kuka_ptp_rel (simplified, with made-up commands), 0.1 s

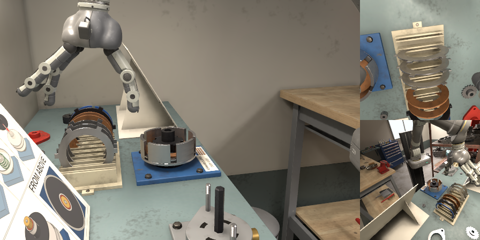R joints -3 31 -4 74 -18 81 -37, 711 26 185, 10 6 -99, 97 20 11, 149, tips 0 -87 176, 30 125 157, 0 85 178, -30 125 157. Torso joints 690. Base. Camera 424 640 332, 16 -95 -29, -99 -16 -2

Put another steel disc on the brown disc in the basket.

PTP_REL {A1 -2.65, A2 0.88, A3 -1.12, A4 -1.11, A5 -3.85, A6 0.35, A7 1.74}
GRIP(148.2)
